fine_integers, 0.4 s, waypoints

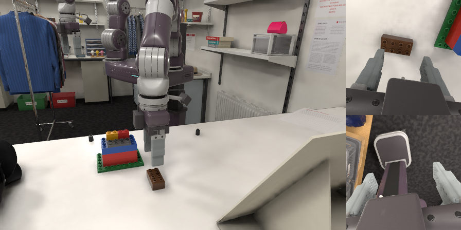R 306 -170 270, 0 0 -100, 0 -100 0, 94. L 467 493 77, 0 -1 -100, -50 -86 1, 61. Base. Camera 827 844 364, -73 -59 -34, -64 77 3
30571,-16990,26966,-31414,-1,16,9400,46749,49299,7656,30263,-8179,-43,6139,0,0,0

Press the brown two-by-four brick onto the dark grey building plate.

30573,-17017,26954,-31414,0,15,9400,46663,51115,6619,30391,-8092,-9,6139,-11,2,0
